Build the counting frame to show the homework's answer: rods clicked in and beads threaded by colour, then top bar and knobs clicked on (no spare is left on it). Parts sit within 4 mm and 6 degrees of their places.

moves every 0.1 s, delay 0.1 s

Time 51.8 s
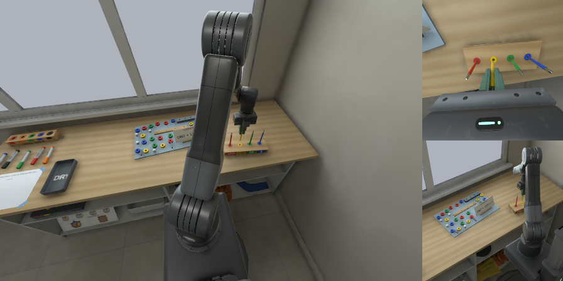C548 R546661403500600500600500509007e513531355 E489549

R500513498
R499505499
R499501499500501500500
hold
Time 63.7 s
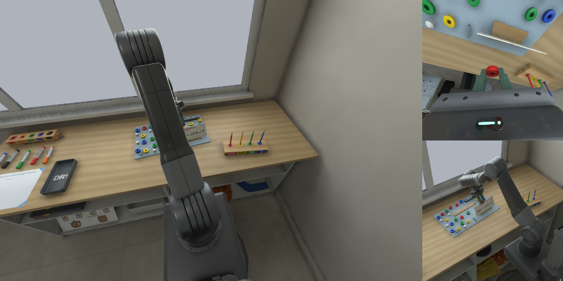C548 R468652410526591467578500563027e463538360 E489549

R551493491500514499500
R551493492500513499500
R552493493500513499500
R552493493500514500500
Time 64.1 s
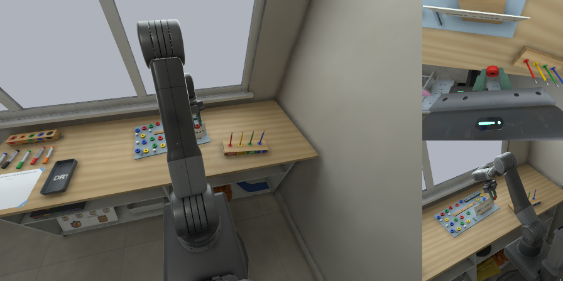C548 R491649406519591462589500545027e477534360 E489549

R551493492500514500500
R551493492500513499500
R551493492500513499500
R550494493500513500500
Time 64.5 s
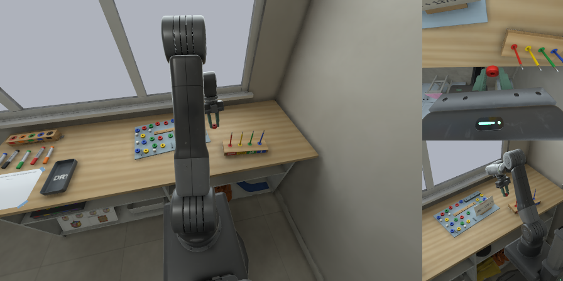C548 R514646403510591459597500525027e491532359 E489549

R547497493500512500500
R541502494500511499500
R526509496500507499500
R512515497500503500500
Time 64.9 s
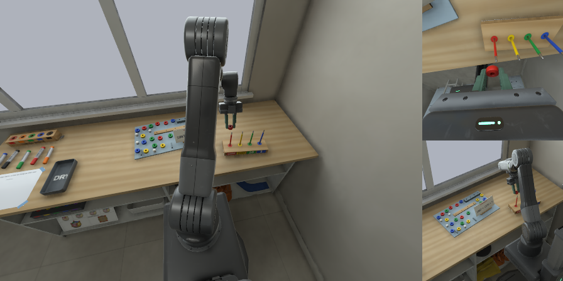C548 R531647401504590458600500509027e502534361 E489549

R503512499
R500507499
hold
hold
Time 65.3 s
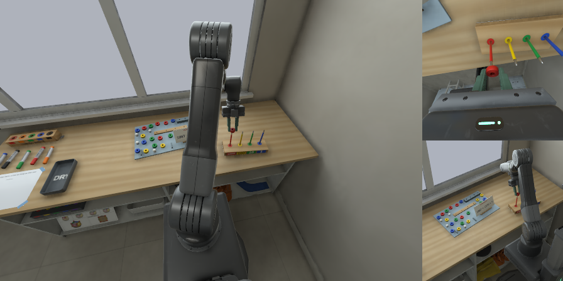C548 R532651401503590458600500508027e503536363 E489549

hold
R499499499
hold
R498499499
hold
R498499498
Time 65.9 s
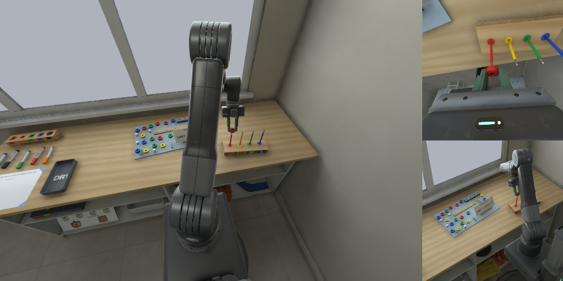C548 R532651401503591458600500508027e503536363 E489549

hold
hold
R500504499
R500509499
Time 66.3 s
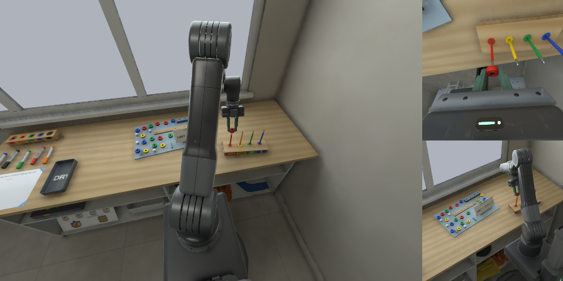C548 R531652401503591458600500508027e503536363 E489549

R500513499
R499515499
R499518499
R500521499
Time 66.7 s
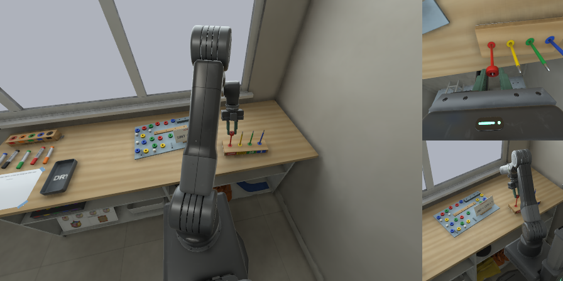C548 R531659401503590458600500508027e504539366 E489549

R500528499
R499535499
R499536499
R500532499
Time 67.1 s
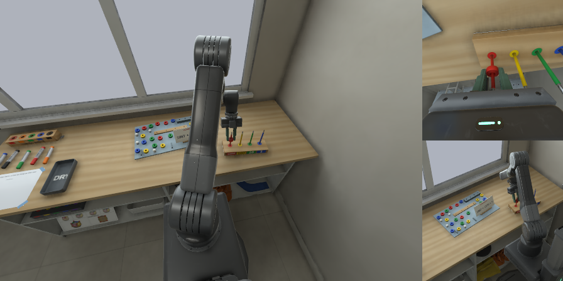C548 R531673400503590457600500508027e505548373 E489549

R500523499
R500514499501500499515
R499506499
R499501499
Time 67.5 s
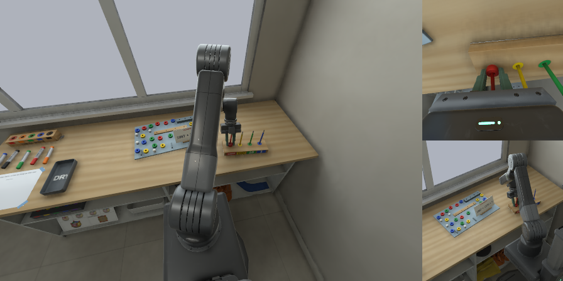C548 R531681400504591458600500508039e505552377 E489549

hold
hold
hold
R499491499
R499481499
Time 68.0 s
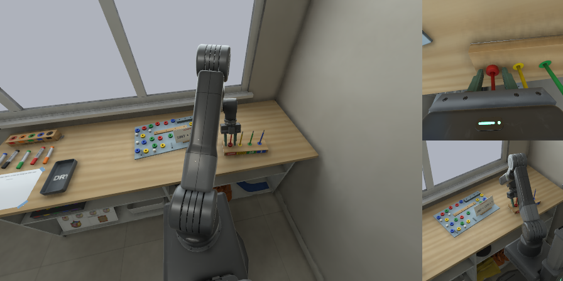C548 R531680400504591458600499508042e505551376 E489549

R499468499
R500456499
R500448499
R497447499
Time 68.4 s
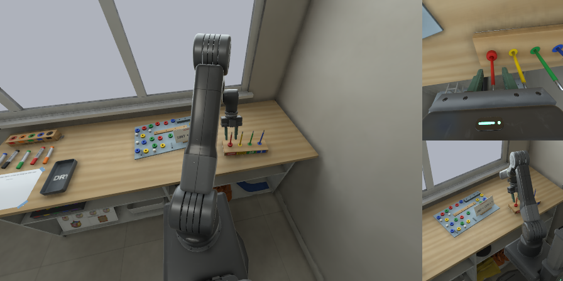C548 R532662401504591458600499508042e504541367 E489549

R484454502500503500500
R469465504499506500500
R456484506499508500500
R449501508500510500500
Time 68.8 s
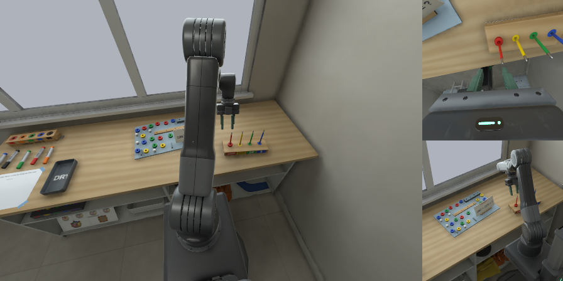C548 R519647403501591458600499501042e497533361 E489549

R446509508500511501500
R446510508500511501500
R446510508500510500500
R445510508500510500500
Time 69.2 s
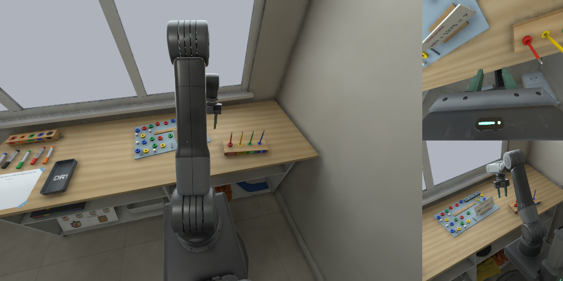C548 R496651407494591458599499485042e487536364 E489549

R446509508501511501500
R446509508501511501500
R446510508500510500500
R446510509500510500500
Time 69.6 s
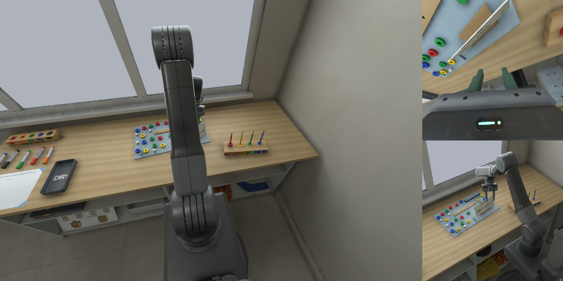C548 R471656411488591460595499469042e476540366 E489549

R447510509501511501500
R447510508501511501500
R447509508500510501500
R447510509500510501500
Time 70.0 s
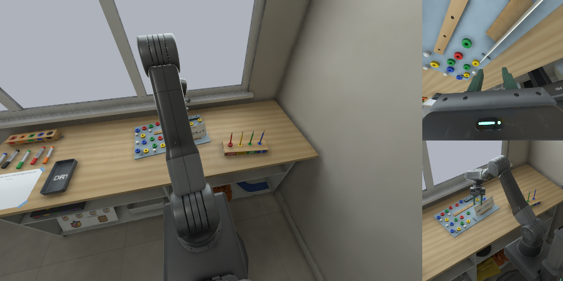C548 R448660415481591462589499455042e465545368 E489549

R448513509501510500500
R450517508501510500500
R460526506500508501500
R472534505500506501500
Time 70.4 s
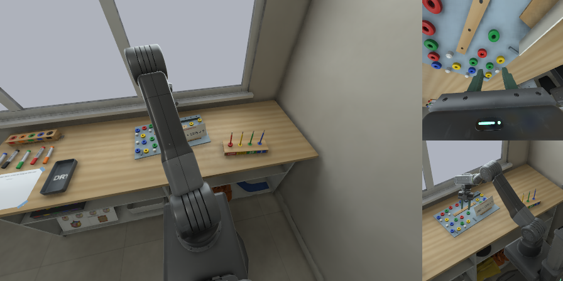C548 R426669419477591465582499443042e455553371 E489549

R485532503
R494524500
R499514499501501500500
R501506500
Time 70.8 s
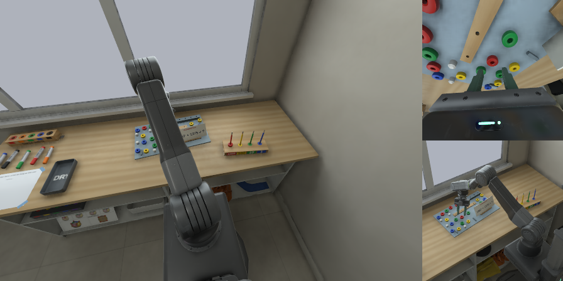C548 R422680420475591466580499440042e451561374 E489549

R501502499
R501500499
hold
hold
hold
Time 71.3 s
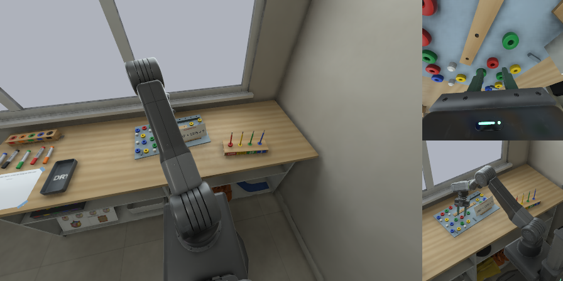C548 R422681420475591467580500440042e451561374 E489549

hold
R502499500
hold
R502500499
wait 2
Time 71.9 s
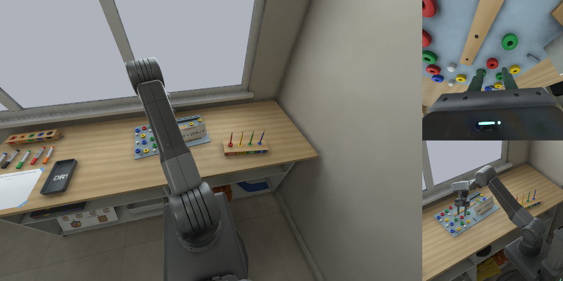C548 R422681420475591467580500440042e451561374 E489549

R500504499
R500509499
R501512499
R501511500
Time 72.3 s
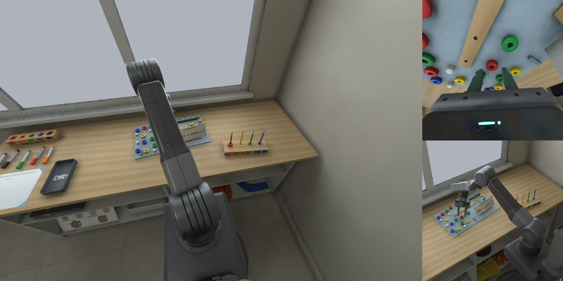C548 R422684420475591466580499440042e451564375 E489549

R501507500
R500503499
R500501499
hold
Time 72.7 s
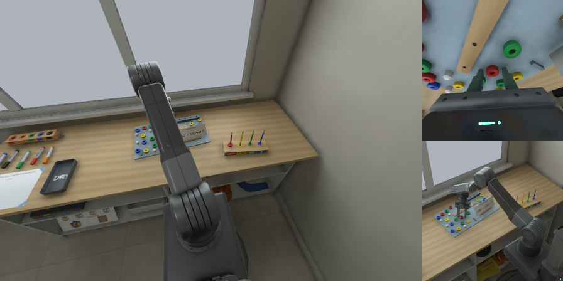C548 R422687420475591467580500440042e450565376 E489549

R501499499500500501460
R501498499500500501460
R501499500500500500460
hold
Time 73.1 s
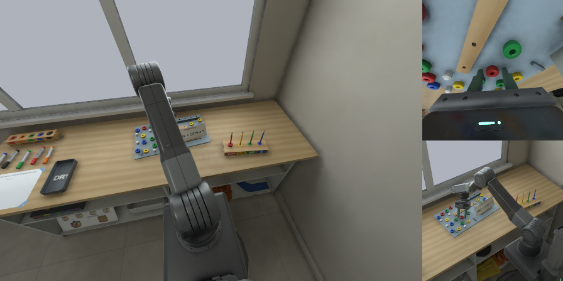C548 R422687420474591467580500439042e451565376 E489549

hold
R500499499500500500473
hold
hold
hold
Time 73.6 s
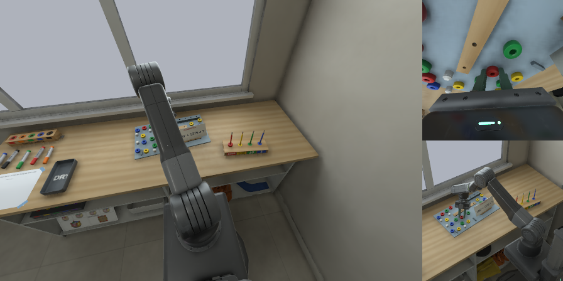C548 R422687420475591466580500440027e450566376 E489549

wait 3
R501492499
R502482499
R505470499500499500500
R509460498500498500500
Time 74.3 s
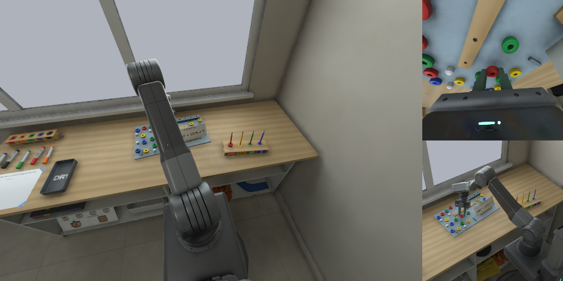C548 R423680419475591466580500440027e452561374 E489549

R517455496500497500500
R526456495500495500500
R536463493500493500500
R543471492499492500500
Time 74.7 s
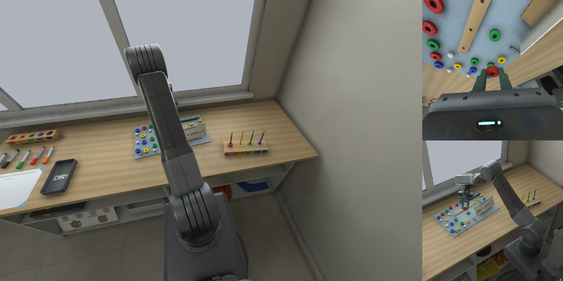C548 R434661418477591465584500446027e460547368 E489549

R548480491499491500500
R550487491500490500500
R552490490500490499500
R552491490500490499500
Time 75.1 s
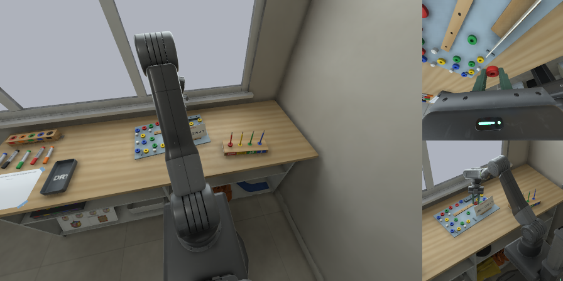C548 R456655414482591462591500458027e470541365 E489549

R552492490500490500500
R552492490500490500500
R552492491500490499500
R552492491500490499500
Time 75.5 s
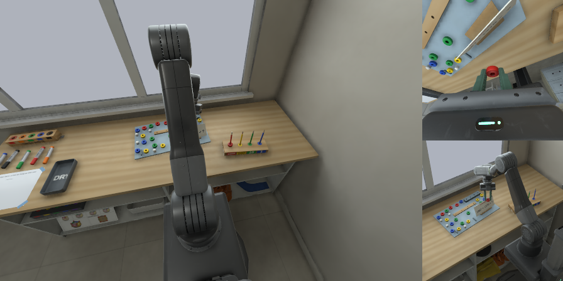C548 R479651410488591460596500473027e480536364 E489549

R552492490500490499500
R552491490500490499500
R552491491500490500500
R552492491499490500500
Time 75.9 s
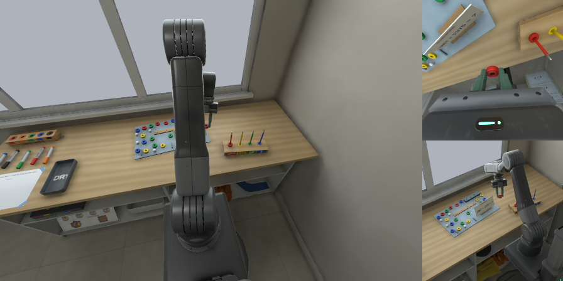C548 R502648406495591458599500488027e490534361 E489549

R551492490500490499500
R550493491500490499500
R548496492500490499500
R542502493500492499500
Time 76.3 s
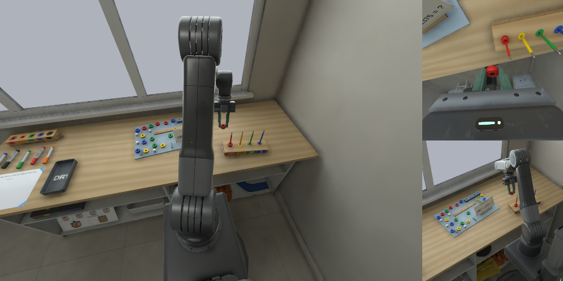C548 R524645402501591458600500503027e499533360 E489549

R526509494500495500500
R511514496500497500500
R502512499
R500507499
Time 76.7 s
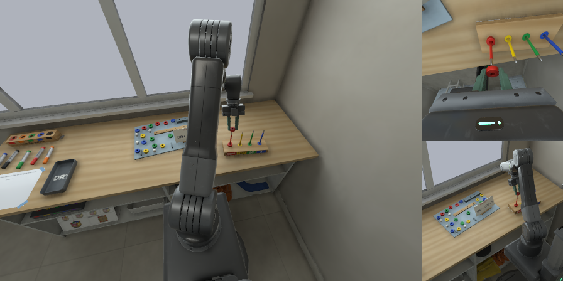C548 R532650401503591458600500508027e503535362 E489549

hold
hold
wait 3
R498499499
hold
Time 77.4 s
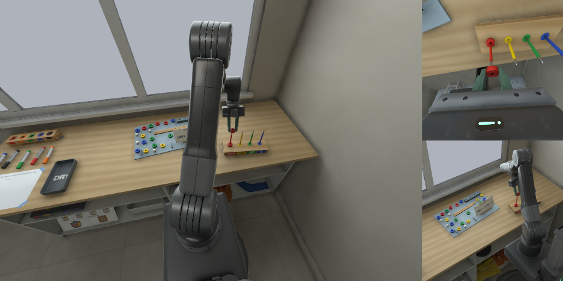C548 R532651401504591458600500508027e503535362 E489549

R498499499
hold
hold
R500504499
R500508499
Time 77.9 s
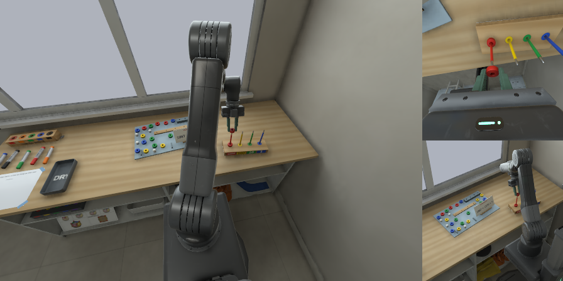C548 R531651401504591458600500508027e503536363 E489549

R499511499
R499513499
R499516499
R500518499
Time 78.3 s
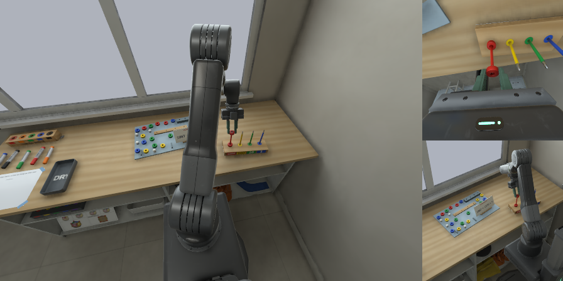C548 R531657401504591458600500508027e503539366 E489549

R500524499
R500531499
R500532499
R499528499
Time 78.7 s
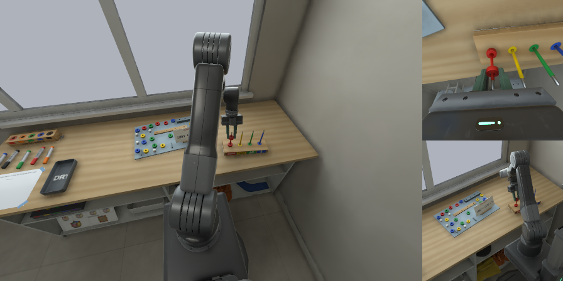C548 R532669401503590457600500508027e505546372 E489549

R499520499
R500513499501500500515
R500505499
hold
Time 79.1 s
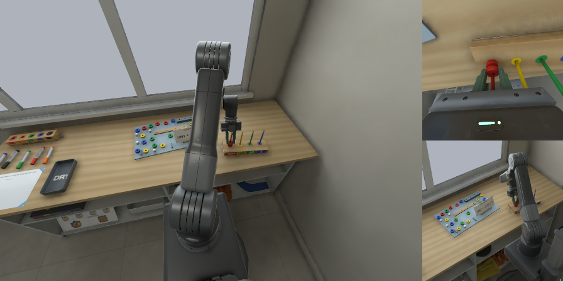C548 R532677401503591458600500508027e505550375 E489549

R499499499
hold
hold
R500492499
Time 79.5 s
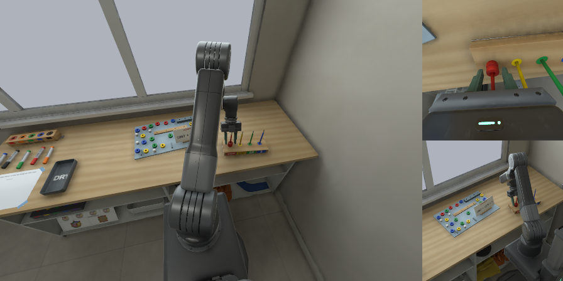C548 R532677401503591458600500508042e505550375 E489549

R500482499
R499468499
R499456499
R498449500
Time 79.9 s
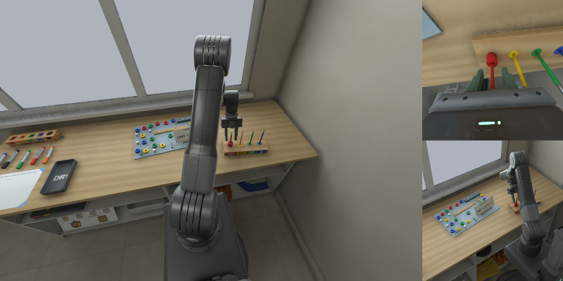C548 R532664401503591458600500508042e504542369 E489549

R493450502499502500500
R477465509499508500500
R462484518500513500500
R454500522500515500500
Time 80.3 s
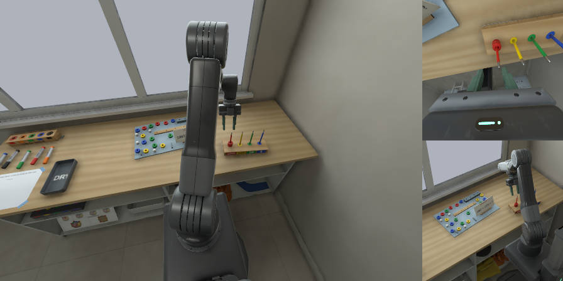C548 R522649406499591458600500497042e499536364 E489549

R451509522500516500500
R450512522500516500500
R450512523500516500500
R451512523500517501500
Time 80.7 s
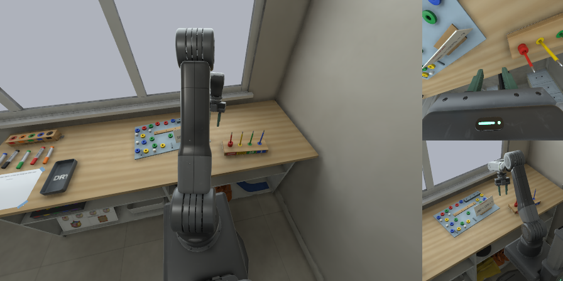C548 R501654416490591459596499474042e491542370 E489549

R451513523500517501500
R451513523501517500500
R451512523501516500500
R452512524501516501500
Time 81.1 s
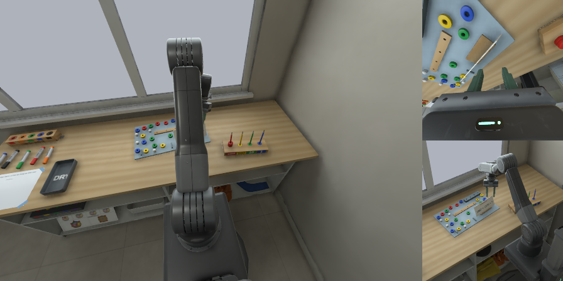C548 R479659426480591463587499450042e483549375 E489549

R452513524501517501500
R452512524500517500500
R451512524500516500500
R451513524501516501500
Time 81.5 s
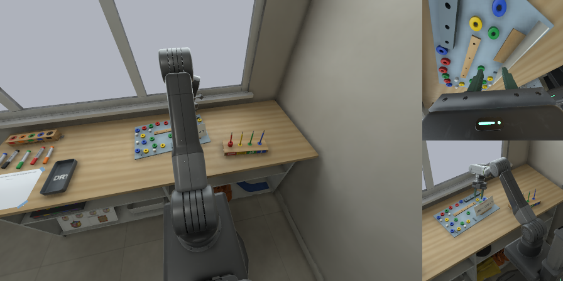C548 R458665437471591469572499430042e474558379 E489549

R452512525501517501500
R453512525501517500500
R453513524501516500500
R456514522501515501500
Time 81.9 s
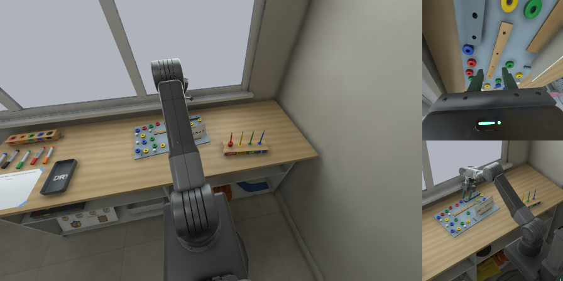C548 R436671448465591477552499415042e465568383 E489549

R462516520501514501500
R475518514501509500500
R488519507501505500500
R497513502
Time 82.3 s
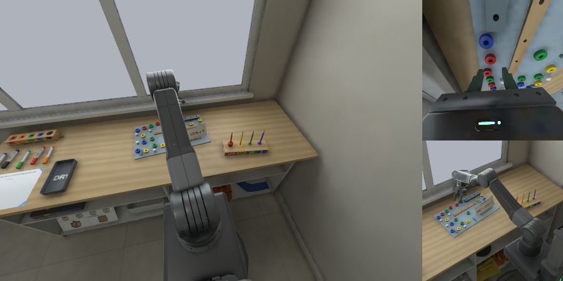C548 R424679455462591483539499408042e459577385 E489549

R501506500
R501502500
hold
hold
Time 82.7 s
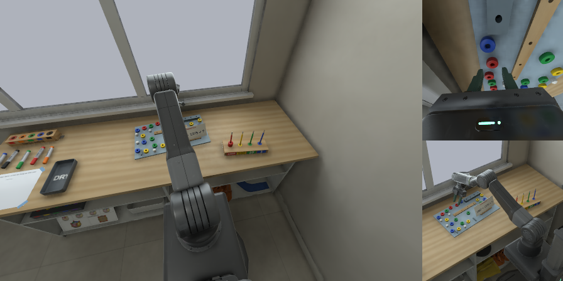C548 R424681455461591484539500408042e459578385 E489549

hold
hold
R501499499
R502499499
hold
hold
R501499499
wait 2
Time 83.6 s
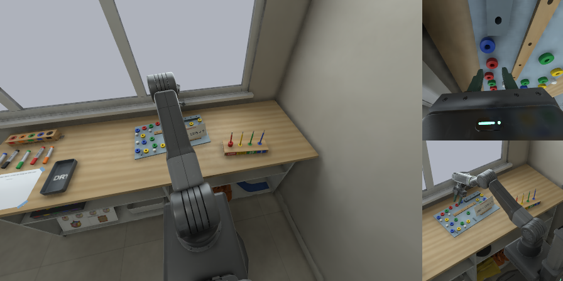C548 R425681455461591484539500408042e459578386 E489549

R500504499
R500510499
R500512499
R500511499
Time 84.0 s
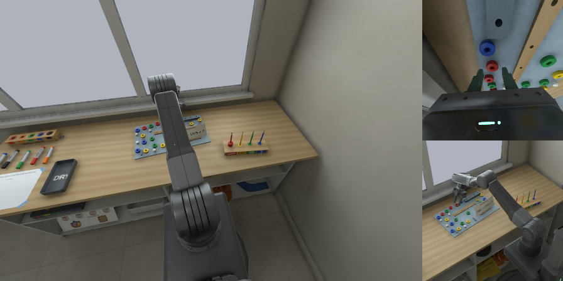C548 R425684455461591483539500408042e459581386 E489549

R501508499
R501504500
hold
hold
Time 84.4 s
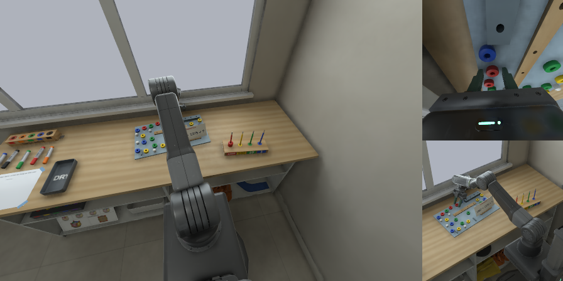C548 R425687455461591483539500408042e459582387 E489549

R500499499500500500460
R500499499500500500460
R500499499500500500460
hold
R501499499500500500464
hold
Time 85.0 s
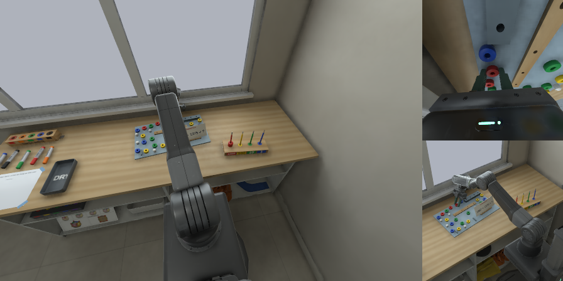C548 R425687455461591483539500408029e458582387 E489549

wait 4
R500492499
R501482499
R507469496501498500500
R514462492500495500500
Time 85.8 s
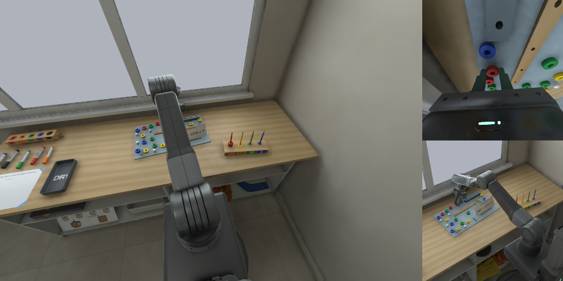C548 R425682455461591484539500408029e460577385 E489549

R525462486500491500500
R535469481499488500500
R543477477499486500500
R547484475500484500500
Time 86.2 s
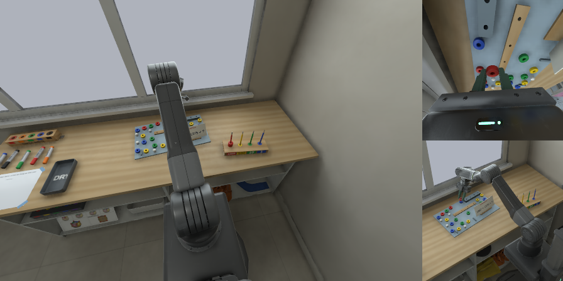C548 R438667448464591478552500415029e467563381 E489549

R548487474500484500500
R548488474499484500500
R548488475499483499500
R548488475500483499500
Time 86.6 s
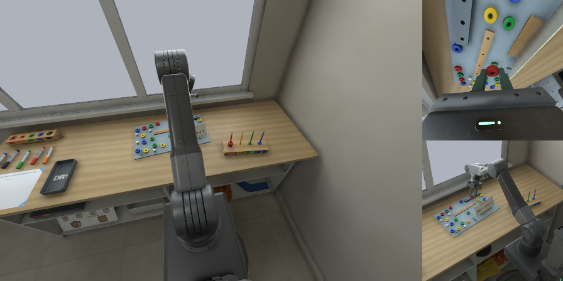C548 R459661437470591470571501430029e476554377 E489549

R548488475500484499500
R548488474499484500500
R548488475499484500500
R549488476500484499500
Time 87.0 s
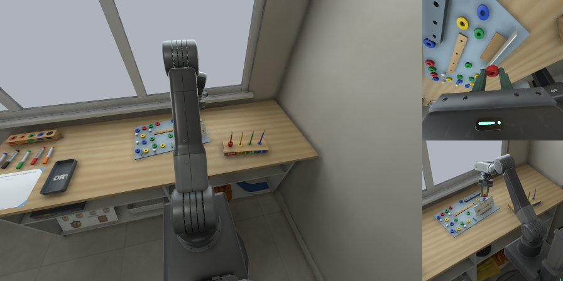C548 R480656426478591464586501450029e485546373 E489549

R549488475500483499500
R548488475500483499500
R548488476500484499500
R548488476500484499500
